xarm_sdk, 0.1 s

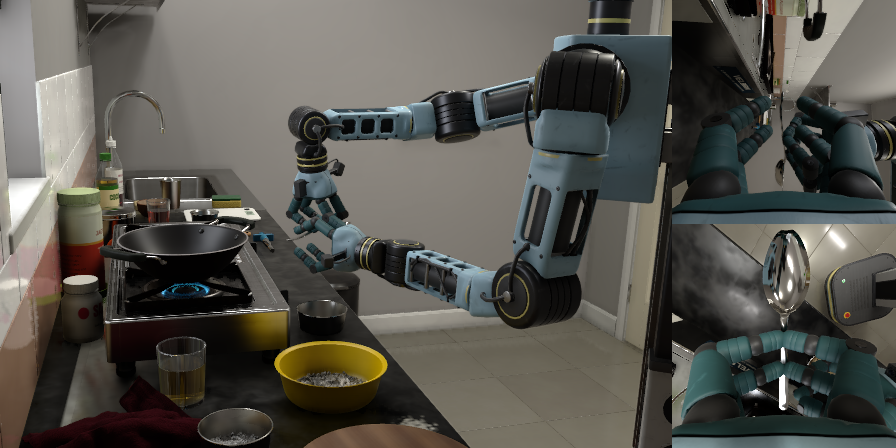R 565 -98 149, -4 -16 -99, -96 27 0, 0, tips 19 -5 107, 19 5 107, -19 6 108, -19 -7 109. L 557 -22 153, 96 -27 1, 0 4 100, 25, tips 18 21 131, 19 -21 131, -19 -21 131, -19 21 131. Camera 10 1209 493, 36 -91 -22, -93 -37 2
right.set_servo_cartesian([565.2, -98.2, 148.6, -179.7, -9.6, -105.5])
right.set_gripper_position(0)
right.move_thumb(18.6, -5.2, 107.4)
right.move_index(18.6, 4.9, 107.0)
right.move_middle(-18.6, 6.2, 108.4)
right.move_ring(-18.6, -6.7, 109.0)
left.set_servo_cartesian([557.3, -21.9, 153.1, 89.5, 2.4, 74.1])
left.set_gripper_position(194)
left.move_thumb(18.4, 20.6, 131.3)
left.move_index(18.6, -21.0, 131.3)
left.move_middle(-18.6, -21.0, 131.2)
left.move_ring(-18.6, 21.0, 131.1)

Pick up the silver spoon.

right.set_servo_cartesian([565.4, -98.3, 148.6, -179.7, -9.6, -105.5])
right.move_thumb(18.6, 1.2, 102.9)
right.move_index(18.6, -5.4, 99.0)
right.move_middle(-18.6, -5.3, 98.8)
right.move_ring(-18.6, 5.5, 98.3)
left.set_servo_cartesian([569.3, -27.4, 151.3, 89.5, 2.5, 74.1])
left.set_gripper_position(191)
left.move_thumb(18.4, 20.8, 131.3)
left.move_index(18.6, -20.7, 131.5)
left.move_middle(-18.6, -21.0, 131.3)
left.move_ring(-18.6, 20.9, 131.2)
